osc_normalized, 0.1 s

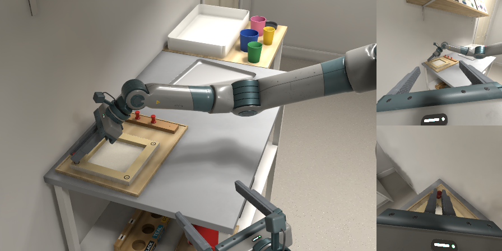R 939 -162 872, 68 29 -67, 39 -92 0, 15. L 527 206 1080, 56 -81 -16, -81 -58 12, 128. Base. Camera 514 849 1726, 7 -81 -58, -100 -9 0

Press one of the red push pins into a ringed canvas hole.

[0.000, 0.000, -0.014, 0.000, 0.000, 0.000, 1.00, 0.000, 0.000, 0.000, 0.000, 0.000, 0.000, -1.00, 0.000, 0.000, 0.000]
